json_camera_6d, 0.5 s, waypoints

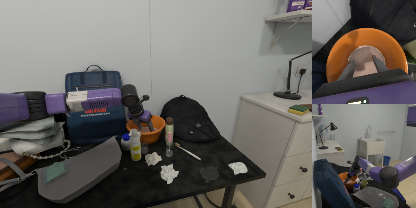R -55 134 794, 22 65 73, 90 15 -41, 61. Camera 470, -1 -93 -36
{"arm": {"position": [-0.055, 0.134, 0.794], "rotation": [0.370, -0.746, 0.553, 0.902, 0.147, -0.406], "gripper": 0.061}}

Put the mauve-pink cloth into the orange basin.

{"arm": {"position": [-0.057, 0.084, 0.770], "rotation": [0.370, -0.746, 0.554, 0.902, 0.146, -0.406], "gripper": 0.077}}
